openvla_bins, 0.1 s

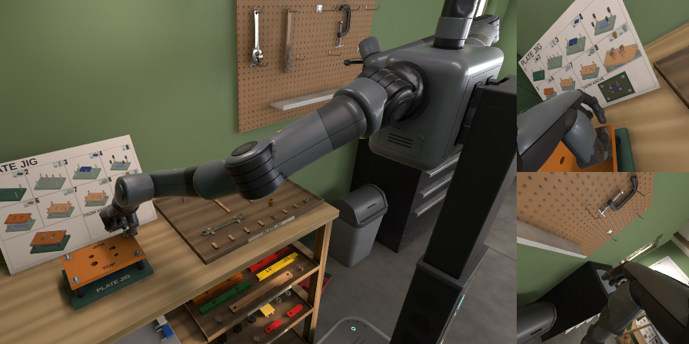R 481 -388 1378, 29 72 64, 28 -70 66, 96, tips 17 -13 122, 29 106 123, 6 107 125, -18 107 121. L -386 175 927, -1 87 50, 86 26 -43, 7, tips 17 -29 108, 25 -60 109, 6 -44 66, -13 -41 59. Base. Camera 687, 1 -87 -49

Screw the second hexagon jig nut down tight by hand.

128 128 128 128 128 128 255 128 128 128 128 128 128 128 128 128 128 128 128 125 130 125 128 128 128 11 128 127 128 128 128 128 128 128 128 128 128 129 128 128 128
